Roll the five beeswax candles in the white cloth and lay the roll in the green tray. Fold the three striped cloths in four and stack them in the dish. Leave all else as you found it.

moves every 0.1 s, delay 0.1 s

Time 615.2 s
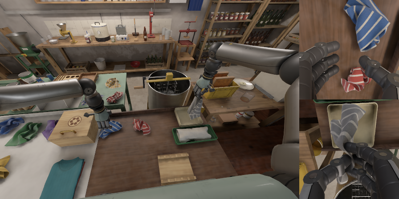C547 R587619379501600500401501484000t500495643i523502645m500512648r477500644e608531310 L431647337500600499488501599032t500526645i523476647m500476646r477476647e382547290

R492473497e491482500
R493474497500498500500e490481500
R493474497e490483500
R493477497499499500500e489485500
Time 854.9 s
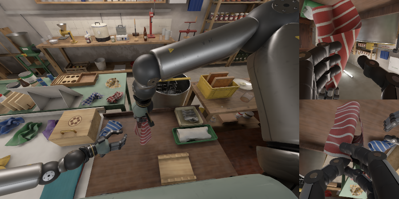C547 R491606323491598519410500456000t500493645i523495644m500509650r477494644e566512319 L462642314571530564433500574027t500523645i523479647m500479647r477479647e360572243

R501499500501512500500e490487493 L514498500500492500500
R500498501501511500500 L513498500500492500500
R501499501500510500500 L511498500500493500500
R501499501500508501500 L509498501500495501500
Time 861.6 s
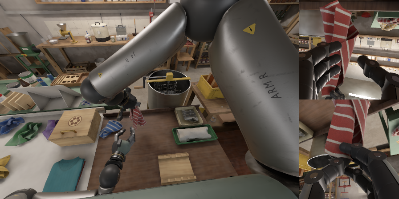C547 R478605342515583554404500526000t500493645i523495644m500510650r477494644e527502305 L468640319509531595400500509027t500523645i523479647m500479647r477479647e392621241

hold
hold
hold
hold
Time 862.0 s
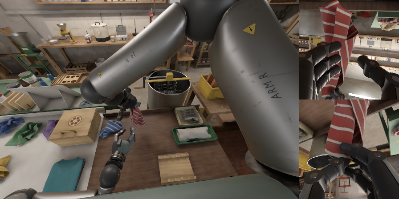C547 R478605342515583554404500526000t500493645i523495644m500510650r477494644e527502305 L468640319509531595400500509027t500523645i523479647m500479647r477479647e392621241

hold
hold
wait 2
L502499500t500499500i500501500m500501500r500501500e503503497
L504499501500499500500t500495498i500503499m500503499r500503499e506506494
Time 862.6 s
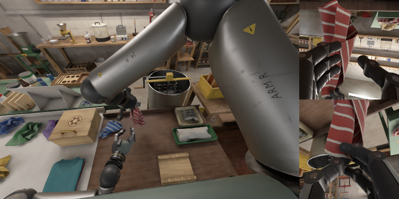C547 R478605342515583554404500526000t500493645i523495644m500510650r477494644e527502305 L468640319508531595400500509027t500523645i523479647m500479647r477479647e392621240

L505500503500498500500t500499500i500501500m500501500r500501500e510508494
L506500505500497500500e513509496
L506501506500497500500e516510497
L507501507500496500500e518511497
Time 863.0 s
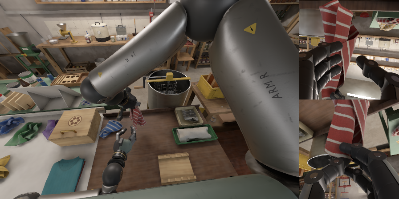C547 R478605342515583554404500526000t500493645i523495644m500510650r477494644e527502305 L470640321505531595400500506024t500521644i523480647m500480647r477480646e398625238

L507501508500496500500e519511497
L507501508500496500500e519511497
L506500508500496500500e518510497
L505500508500497501500e517508497
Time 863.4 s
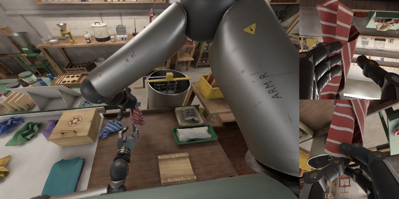C547 R478605342515583554404500526000t500493645i523495644m500510650r477494644e527502305 L472641325500531595400500500024t500522645i523480647m500480647r477480647e406630236

L504501509500497500500e515507498
L503501509500497500500e515506498
L503500508500497500500e514505498
L502500507500497500500e512504498
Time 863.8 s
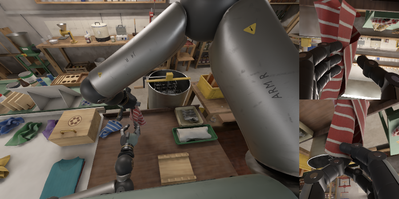C547 R478605342515583554404500526000t500493645i523495644m500510650r477494644e526502305 L473641329495531595400500495024t500522645i523480647m500480647r477480647e412633235

L502500505e510504496
L502500503500499500500e508503495
hold
hold
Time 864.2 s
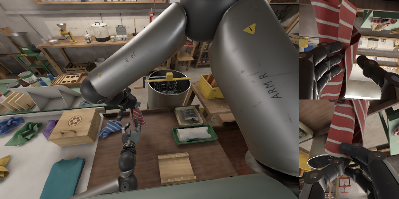C547 R478605342515583554404500526000t500493645i523495644m500510650r477494644e526502305 L474642332492531595400500492024t500522645i523480647m500480647r477480647e416634233

hold
hold
hold
L500499500e502501498
L500499501e503502495
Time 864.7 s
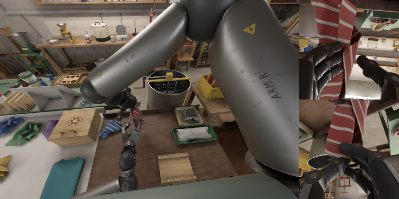C547 R478605342515583554404500526000t500493645i523495644m500510650r477494644e526502305 L473642332492531595400500492024t500522645i523480647m500480647r477480647e416634233

L501500502501500501500e504501494
L500500503e504501495
L499500504e503501496
L499500505e503501497
